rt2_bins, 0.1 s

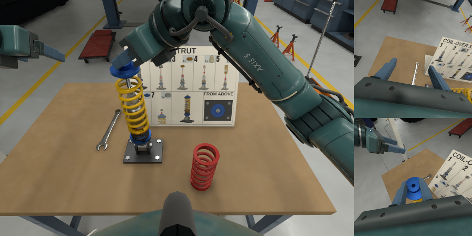R 462 114 349, 35 74 -57, 90 -43 0, 31. L 513 332 329, 76 -1 -64, -2 -100 0, 83. Base. Head 0 45. Camera 111 0 521, 71 0 -71, 0 -100 0

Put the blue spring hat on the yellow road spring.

0 128 128 123 128 128 128 255 128 128 128 128 128 128 62 128 128 128 128 128
